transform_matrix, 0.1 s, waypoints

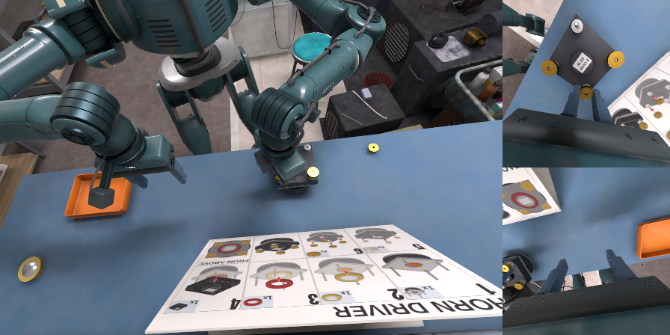R 428 -190 164, -1 0 -100, -34 -94 1, 72. L 497 39 91, 1 0 -100, 100 7 1, 22. Base. Camera 705 -56 587, -45 8 -89, 41 90 -13
right matrix: 0.940 -0.340 -0.013 0.428 -0.340 -0.941 -0.003 -0.190 -0.011 0.007 -1.000 0.164; gripper: 0.072
left matrix: -0.068 0.998 0.008 0.497 0.998 0.068 0.003 0.039 0.002 0.008 -1.000 0.091; gripper: 0.022
base: 0.000 0.000 0.000

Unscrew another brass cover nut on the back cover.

right matrix: 0.946 -0.325 -0.010 0.428 -0.325 -0.946 -0.007 -0.190 -0.007 0.010 -1.000 0.164
left matrix: -0.057 0.998 0.010 0.497 0.998 0.057 0.002 0.039 0.001 0.010 -1.000 0.091; gripper: 0.032
